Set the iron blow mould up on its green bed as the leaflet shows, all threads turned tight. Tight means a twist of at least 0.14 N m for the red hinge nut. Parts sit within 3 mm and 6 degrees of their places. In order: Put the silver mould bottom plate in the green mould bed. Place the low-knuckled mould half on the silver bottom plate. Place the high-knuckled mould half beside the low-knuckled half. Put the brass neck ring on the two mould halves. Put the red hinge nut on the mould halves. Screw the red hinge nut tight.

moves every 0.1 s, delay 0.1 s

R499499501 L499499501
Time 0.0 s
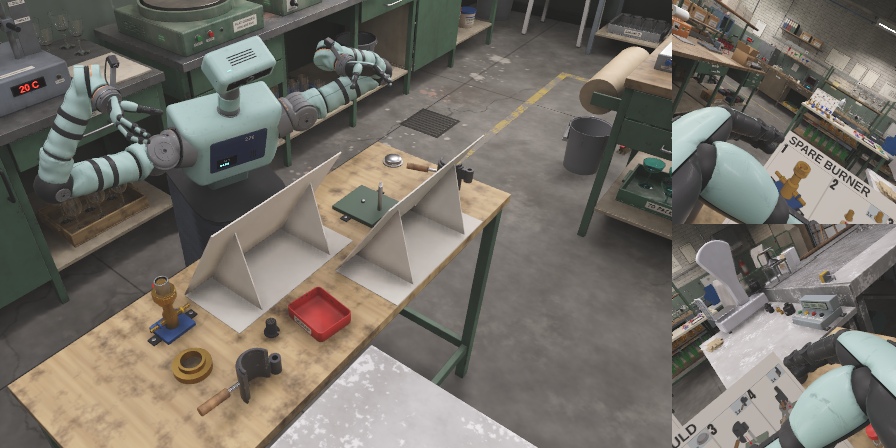C539 R398658536594533495492510401081t513490603i518589604m503590605e324706548 L525670613511520403401506490081t513510603i518411604m503411605e537699703

B499500504
B496499514
R500498502 L500498502 B493499528
B489498541
B486498552
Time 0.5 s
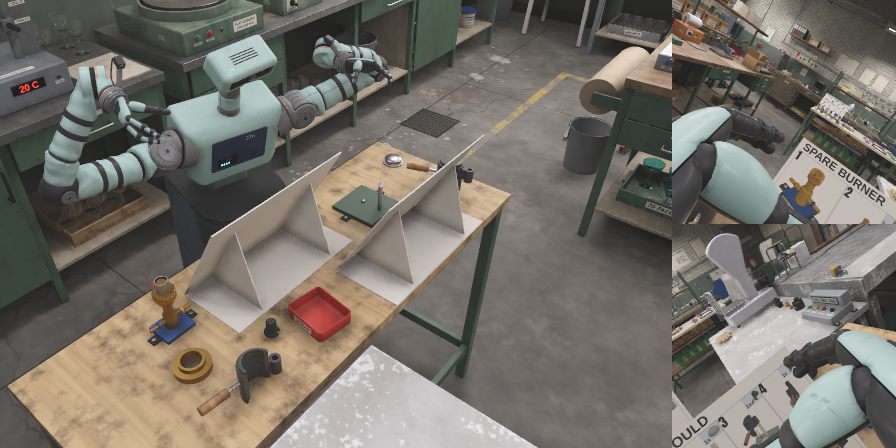C539 R402658537595533500496510401081t513490603i518589604m503590605e328706545 L526670619516520403401506485081t513510603i518411604m503411605e534699710

B484497561
B483496568
B482496571
B481497571
B482497569
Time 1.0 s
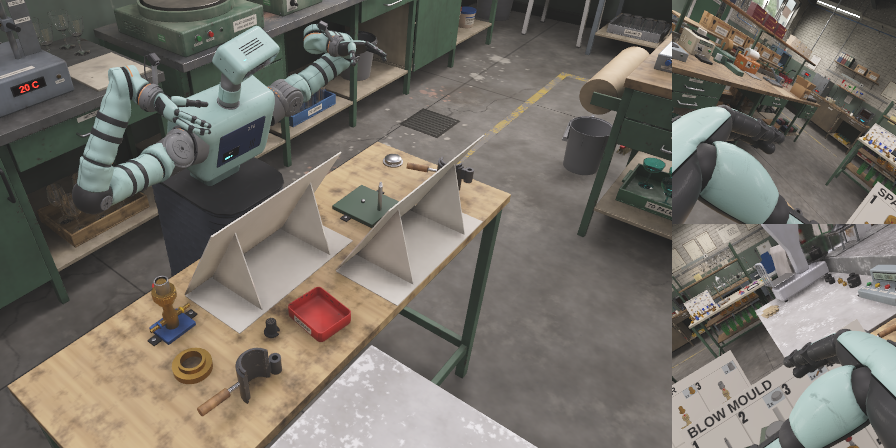C539 R426658546592533522520510403081t513490603i518589604m503590605e351706536 L526670656538520410408506462081t513510603i518411604m503411605e512699745

B484497563
B486497555
B488498545
B491499533
B495499519
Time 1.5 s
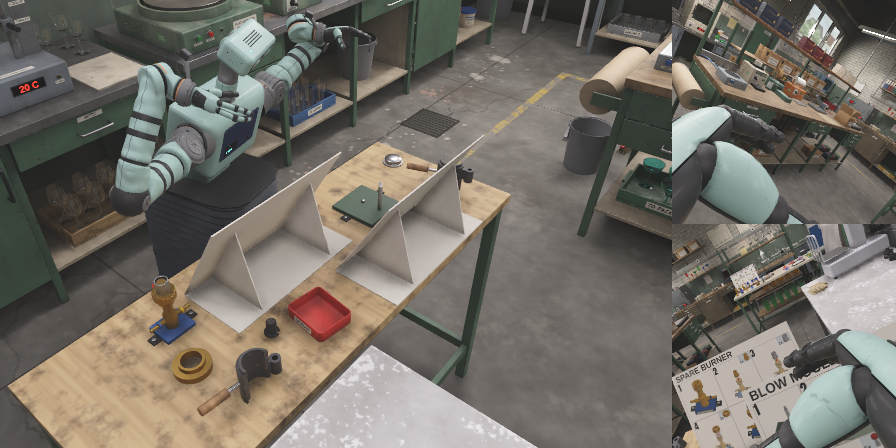C539 R446658561584533544543510410081t513490603i518589604m503590605e375706533 L517670691559520421419506441081t513510603i518411604m503411605e485699773

hold
hold
hold
hold
hold
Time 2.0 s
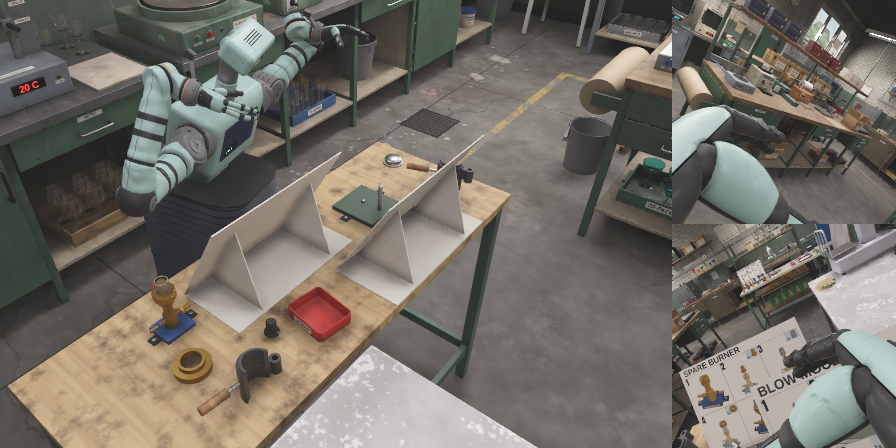C539 R448658562583533545545510411081t513490603i518589604m503590605e379706533 L516670693560520423421506440081t513510603i518411604m503411605e480699777

hold
R502500499501500500500
R508502496503499500500
R515503495505498501500e511507497
R522506494507497501500e519510496
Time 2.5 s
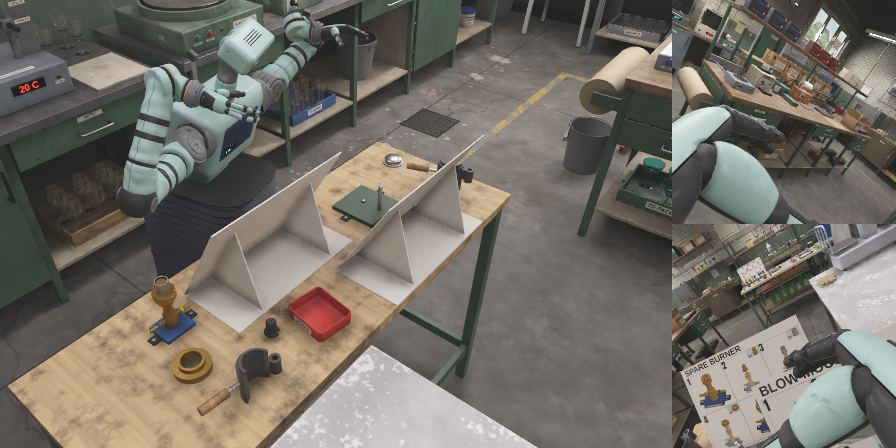C539 R450659561582531547546513412081t513490603i518589604m503590605e379707533 L516670693560520423421506440081t513510603i518411604m503411605e480699777

R530508494508496501500e525512496
R539511497509495502500e529511497
R547515502509493503500e534510499
R554518510509492504500e540510501
R561521521508491505500
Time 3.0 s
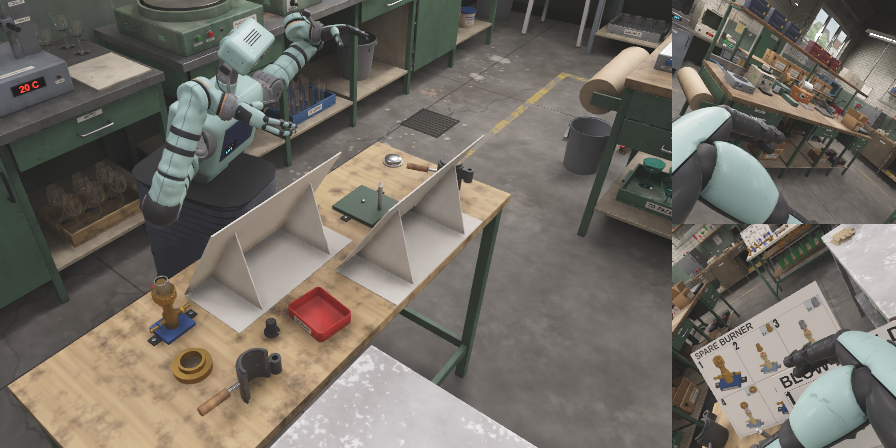C539 R472666559575527561554529421081t513490603i518589604m503590605e393711531 L516670693560520423421506440081t513510603i518411604m503411605e480699776

R565525533506491507500
R567528546504490507500e552499513
R565530559500489507500e553495518
R560533569496489508500e554490524
R553536576493490508500e551484529
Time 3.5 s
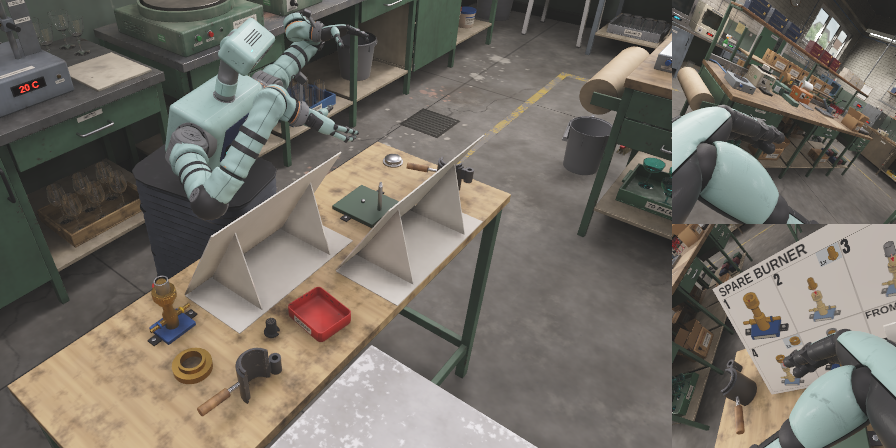C539 R509682584557533576563543435081t513490603i518589604m503590605e421711536 L516670693560520423421506439081t513510603i518411604m503411605e480699776

R544539579490491506500e547482533
R535542577486491505500e542480536
R527543570484492504500e537477539
R520543560482494502500e530476539
R515541549481495500500e524475539
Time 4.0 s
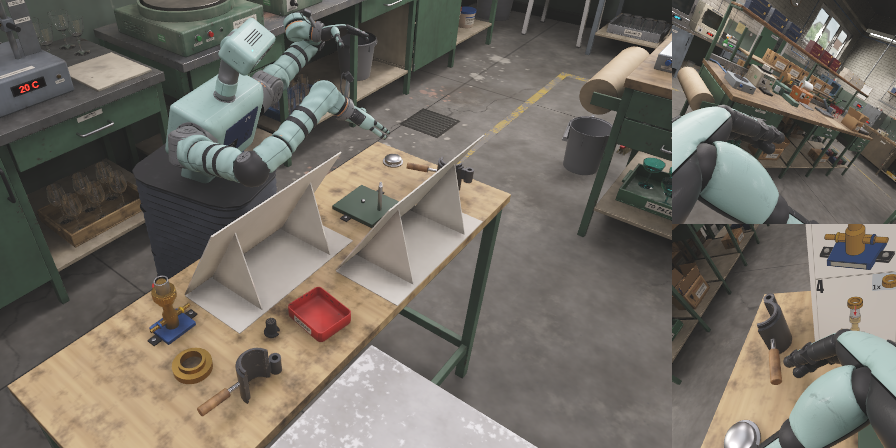C539 R529704621540554574568537437081t513490603i518589604m503590605e446700555 L516670694560520423421506439081t513510603i518411604m503411605e480699776

R511537538482495499500e519478537
R508531527483496498500e513481532
R507525518484497498500e510484529
R506520511487498498500e508488525
R504514506490499497500e506491520
